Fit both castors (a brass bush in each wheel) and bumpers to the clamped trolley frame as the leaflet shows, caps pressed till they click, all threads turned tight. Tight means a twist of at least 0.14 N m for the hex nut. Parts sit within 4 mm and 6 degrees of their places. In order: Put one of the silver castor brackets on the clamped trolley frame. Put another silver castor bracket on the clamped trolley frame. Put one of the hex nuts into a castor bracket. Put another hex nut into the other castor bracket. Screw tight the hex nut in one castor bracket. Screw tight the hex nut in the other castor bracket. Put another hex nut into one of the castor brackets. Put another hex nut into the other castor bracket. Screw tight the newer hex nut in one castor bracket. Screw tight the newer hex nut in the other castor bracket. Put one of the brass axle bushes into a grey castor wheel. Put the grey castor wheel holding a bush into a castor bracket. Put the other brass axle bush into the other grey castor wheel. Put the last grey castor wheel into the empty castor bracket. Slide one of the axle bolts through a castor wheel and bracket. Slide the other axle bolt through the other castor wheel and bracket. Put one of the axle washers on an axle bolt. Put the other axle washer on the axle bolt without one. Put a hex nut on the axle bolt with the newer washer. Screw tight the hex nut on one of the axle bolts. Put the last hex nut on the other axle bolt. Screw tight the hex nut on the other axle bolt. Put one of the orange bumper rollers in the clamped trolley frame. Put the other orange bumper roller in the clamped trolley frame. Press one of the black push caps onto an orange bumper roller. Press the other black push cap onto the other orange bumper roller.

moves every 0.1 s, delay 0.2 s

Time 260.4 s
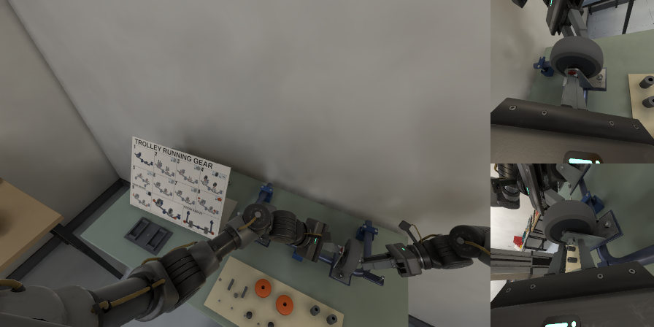C547 R587674310413548507536555575023e646594256 L571673321583556495462549422000e463634289

R502499503546501478500
R502498503546501478500
R502499502546501478500
R501499502546501478500
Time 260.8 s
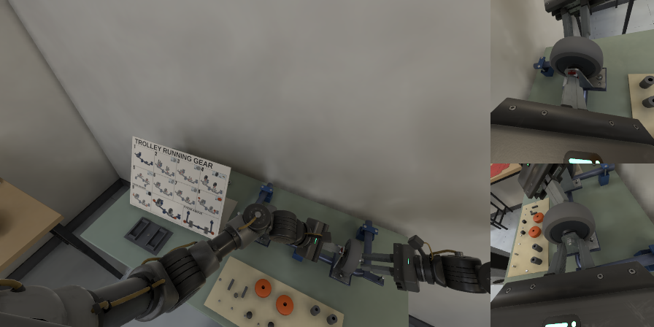C547 R588673312429557541543489590023e653590237 L571673321583556495462549422000e463634288

R502499501546501478500e494518478
R502498501547501478500
R502498501547501478500
R501498500547501478500
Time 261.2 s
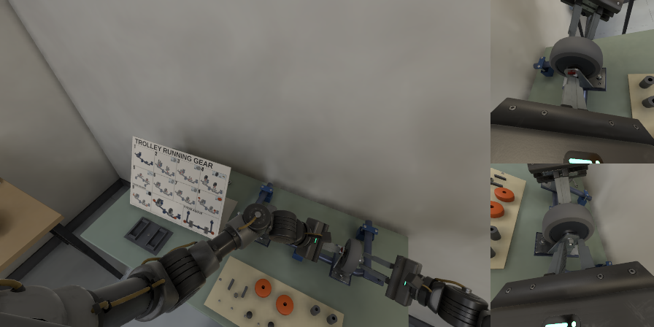C547 R588672313444540572530428563023e651596229 L571673321583556495462549422000e463634288

R500498500547501478500
R500498499544501479500
R500499499537501482500
R500499498526501487500
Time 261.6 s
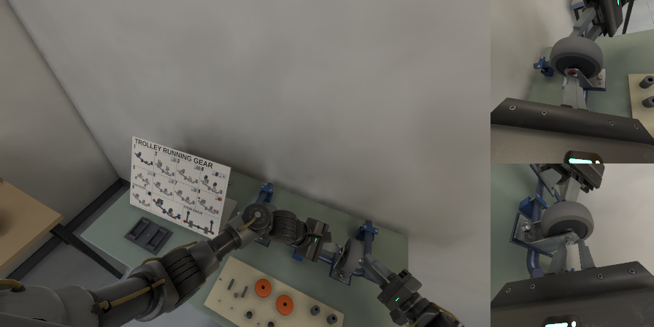C547 R589671313451505587504400508023e640613225 L571673321583556495462549422000e463634288

R499500498514500494500
hold
hold
hold
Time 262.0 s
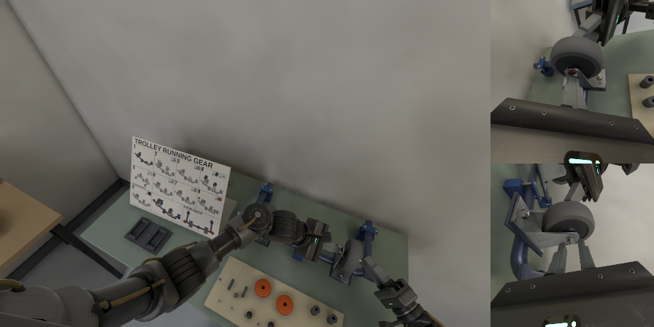C547 R588671313451490586492402484023e633621225 L571673321583556495462549422000e463634288

hold
hold
hold
R500500500500500500477
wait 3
